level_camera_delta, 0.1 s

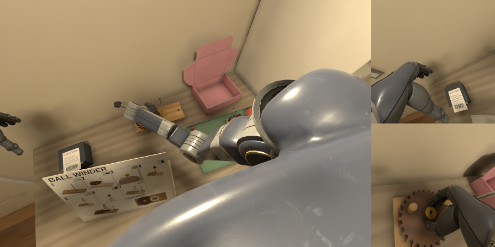R -217 732 436, -13 99 -4, 31 8 95, 32, tips 13 22 124, 24 71 125, 6 69 124, -9 41 59, -22 41 53. L -500 405 176, 0 100 0, 54 0 -84, 96, tips 15 12 123, 21 -106 124, 4 -106 125, -13 -107 122, -28 -104 102. Base. Head -33 62. Camera 795, 0 88 47, 100 0 0

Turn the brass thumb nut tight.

R501500501500450501501t501500500i500499500m500501500r499500505l501499504 L500500500500500500500 B500500500
